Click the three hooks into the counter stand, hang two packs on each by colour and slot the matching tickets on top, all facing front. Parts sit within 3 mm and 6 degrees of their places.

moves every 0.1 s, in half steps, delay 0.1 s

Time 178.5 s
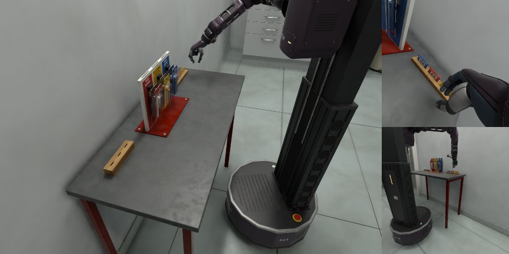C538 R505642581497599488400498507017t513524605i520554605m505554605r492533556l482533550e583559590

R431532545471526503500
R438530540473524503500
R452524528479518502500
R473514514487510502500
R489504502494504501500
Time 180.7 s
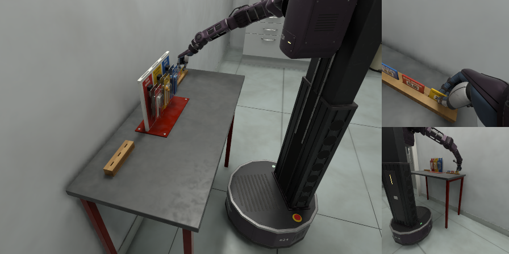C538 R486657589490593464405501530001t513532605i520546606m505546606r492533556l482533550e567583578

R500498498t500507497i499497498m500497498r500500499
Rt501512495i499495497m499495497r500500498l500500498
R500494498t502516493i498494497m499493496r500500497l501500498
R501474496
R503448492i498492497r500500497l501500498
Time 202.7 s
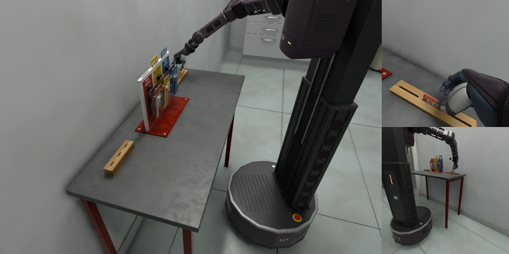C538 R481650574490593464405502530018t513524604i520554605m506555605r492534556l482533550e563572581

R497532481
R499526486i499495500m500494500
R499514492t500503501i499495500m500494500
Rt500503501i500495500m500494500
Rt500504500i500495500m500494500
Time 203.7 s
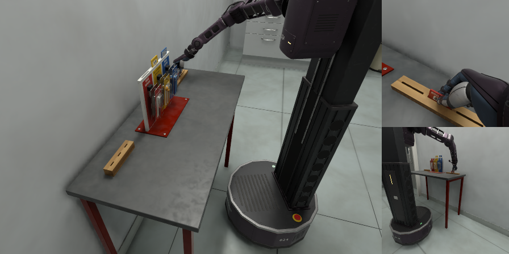C538 R480657571490593464405502530000t513531606i520544606m506544606r492534556l482533550e561577578

R501454492r500500497
R511442473t502515494i498493497m499491495l500500498
R520440455r500500498
R527436442498500498500r500500498l500500498
R531426428
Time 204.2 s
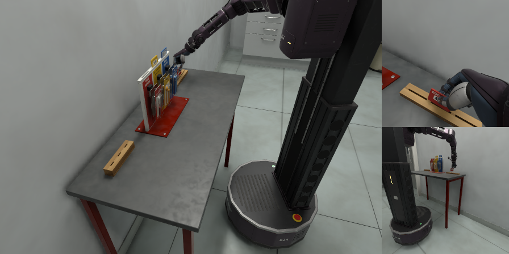C538 R482646567490593464405502530000t513532604i520544605m504542605r492534552l482533547e563567583

R533416418500500500500m501493496r500500498l500501498
R532412414
R530414412500500502500t501515494r500500498l500501498
R527416407
R519420406
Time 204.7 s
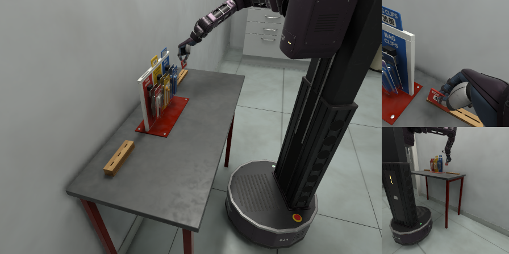C538 R490625547490593464405501531000t513532604i519544605m507542605r492533550l482534545e572561587

R511422402r500501499l500501499
R504426399e451494481
R496430398500498500500e432490470
R488432398e422492460
R479440401m497492496r500501499
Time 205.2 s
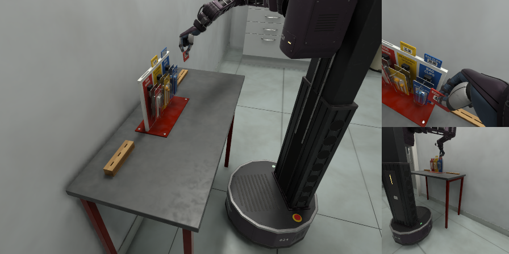C538 R493604521489593464405501531000t513532604i519544605m507542605r492534548l482535543e561559583

R471448401
R461454398e413468432
R449460397500500502500e414442422
R437468399
R425482405
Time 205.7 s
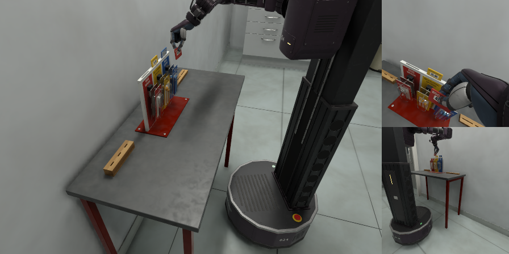C538 R484591495489593464405501530000t512532604i519544605m503542605r492535547l482536543e538552566

R413500416
R409508427500500502500
R414512434
R430510447
R452508463
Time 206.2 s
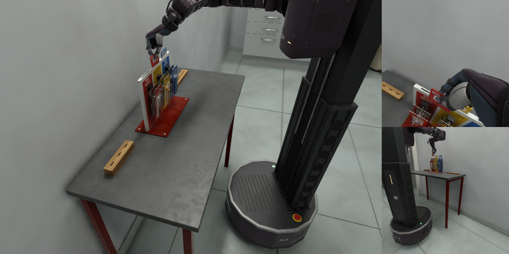C538 R461590473489593464405501530000t512532604i519544605m503542605r492535547l482536543e524552541

R473506479
R487504492
Rt500515495r500501499
R500500498500500502500
hold
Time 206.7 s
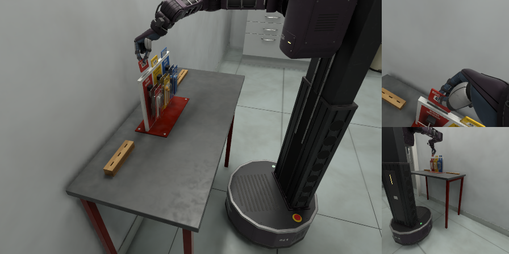C538 R454591468489593464405500530000t512532604i519544605m503542605r492535547l482536543e521553532

hold
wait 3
R502498500
hold
hold
hold
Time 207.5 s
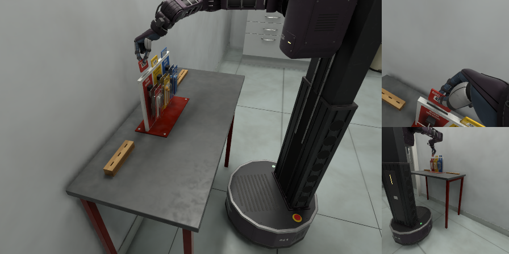C538 R454591468488593464405500530000t512532605i519544605m503542605r492536547l482536543e521553532

R509510495505496509500
R513520494509492516500e500482510
R509520497e501480506
R502512498503498505500
R498510500
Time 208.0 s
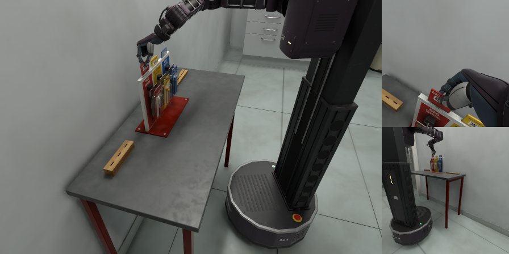C538 R455595468483593467404491527000t512532605i519544605m503542605r492536547l482536543e521551533

R498510500
R500508498
R503506496
hold
hold
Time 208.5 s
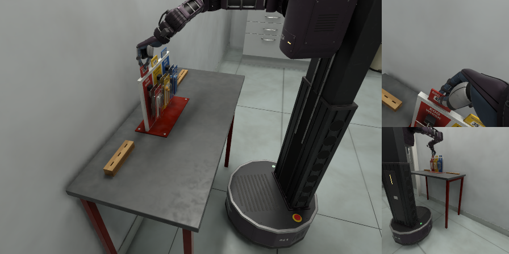C538 R454597468482593468404491526000t512532605i519544605m503542605r492536547l482536543e521553533

R502500498
hold
hold
R502504498t499515494
R504508499
R504508499
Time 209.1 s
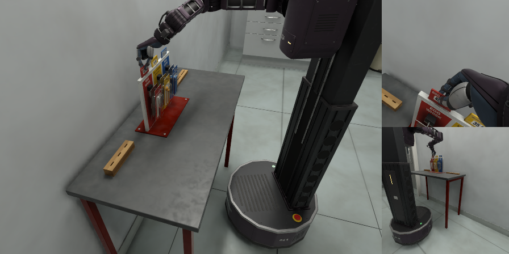C538 R454598468482593468404491526000t511532605i519544605m503542605r492536547l482536543e521553533

R502506498
hold
hold
hold
hold
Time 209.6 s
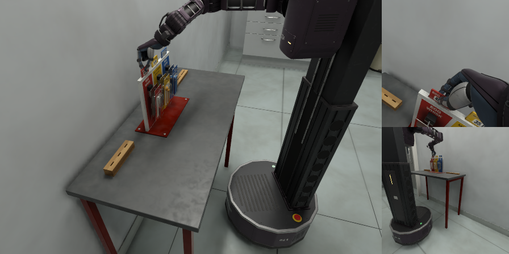C538 R454599468482593468404491526000t511532604i519543605m503542605r492536547l482536543e521554533

R500500498t500511496i499494498m501493496
Rt500504499i500498499m501498499
Rt500499500i500501500m500501500
Rt500497500i500504500m499503500
Rt500495500i500505500m499505500
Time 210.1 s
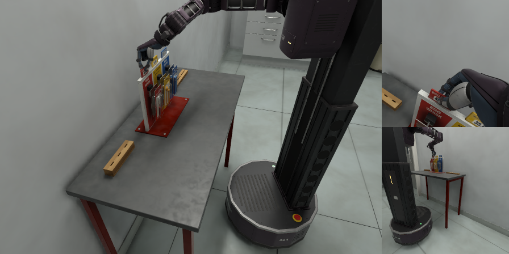C538 R454599468482593468404491526001t512531605i520545605m503543606r492536547l482536543e521554533

Rt500493500i500508500m500510500r500499503l500499503
Rt501496500m501508500
Rt501499500i500504500m502505500r500498506l500499503
R502494498t501499500i500503500m502503500r500499503
R502480498l501498503
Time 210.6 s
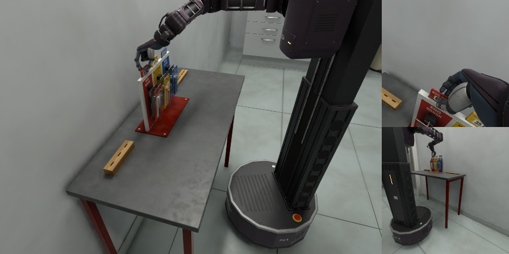C538 R454600468482593468404491526015t512525605i520553605m504553605r492534551l481534546e521554533

R504468499r500500503l501498504
R505464497l501499502
R503466496r500500502l500500502
R500480498r500500501
Rr500500501
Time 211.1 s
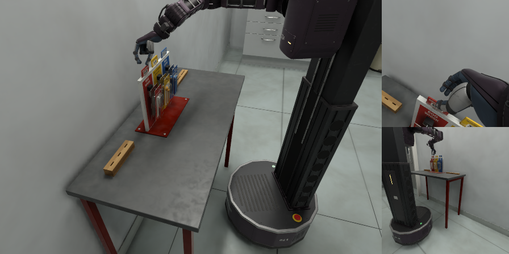C538 R454592468482593468404491526018t513524605i520554605m505554605r492534554l482533550e521551533

hold
hold
R505514497
R505530495498498500500t500506500i500495500m500495500e498512498
R505534495
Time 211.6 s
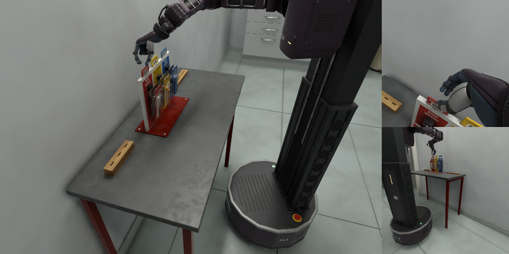C538 R454594468482593468404491526017t513524605i520554605m505554605r492534555l482533550e521551533

R502528498t500506500i500495500m500495500
R502516498t500506500i500495500m500494500
Rt500505500i500495500m500495500
R502500498t500506500i500495500m500494500
R500500498t500503500i500495500m500497500
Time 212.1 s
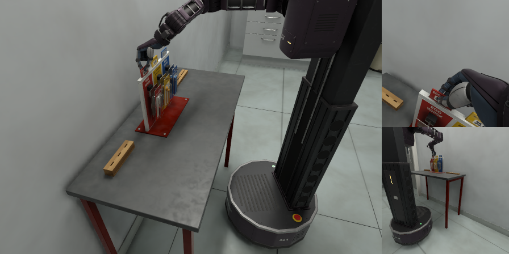C538 R454599468483593467404492526001t513532605i520547606m505546606r492534555l482533550e521554533

Rt501507497i499497498m500497498l500500499
Rt501513494i499495497m500496496r500500498l501500498
Rt502517492i498494496m500494495
Rt501516494m500494497r500500497l501500498
Ri498492497l501500498
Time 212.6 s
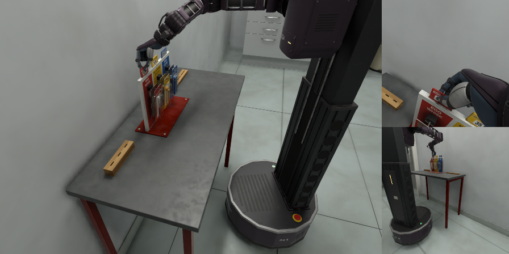C538 R454599468483593467404492526000t513535604i520546605m505545605r492534554l483533549e521554533

R505498497r500500498
R507498497t501514494r500500498l500500498
hold
Rm499493496r500500498l500500498
hold
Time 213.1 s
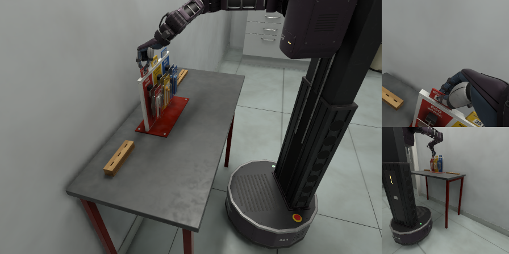C538 R455599468483593467404492526000t513535604i520546605m506545605r492534551l483533546e521554533

Rr500500498l500500498
Rt501511496i499494498m499495498
Rt500504499i500498499m500498499r499500500l500500501
Rt500499500i500501500m500501500r500500501l500500501
Rt500497500i500503500m501503500
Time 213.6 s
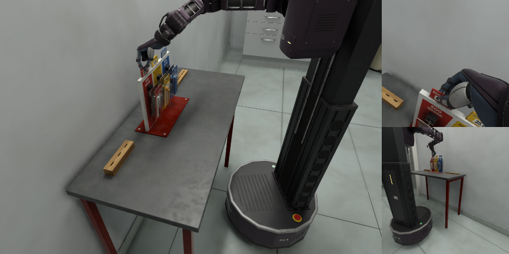C538 R455599467483593467404492526000t513534605i520546605m505545605r492534549l482533545e521554533

Rt500495500i500505500m500505500
Rt500493500i500507500m500507500r500500503l500500502
Ri500504500m500505500l500500503
Rt500497500r500500503
R502496498t500497500i500502500m500503500r499500503
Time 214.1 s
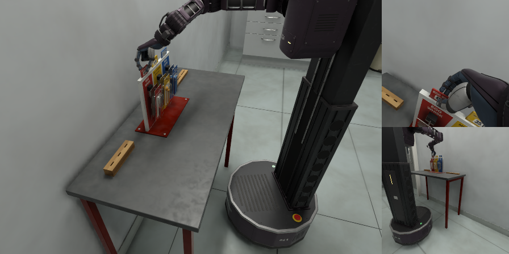C538 R455599467483593467404492526014t513526605i520553605m506552605r492534552l482533547e521554533

R502482498l500500501
R502468498r500500502l500500501
R502464498l500500501
R503466496l500500502
R503480496
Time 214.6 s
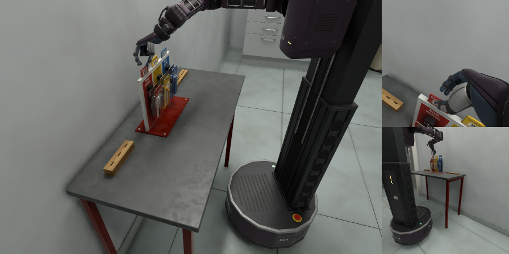C538 R455593468483593467404491526018t513524605i520555605m506555605r492534555l482533549e522551534

hold
hold
hold
hold
hold
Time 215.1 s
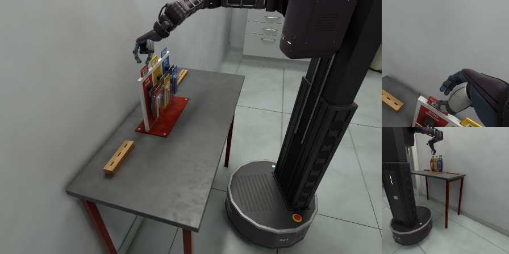C538 R455592467483593467404492526018t513524605i520555605m506555605r492534555l482533550e522550534

hold
R520482512t500494500i500506500m500506500
R539468529t500484500i500516500m500516500e516474548
R554466560
R560474588
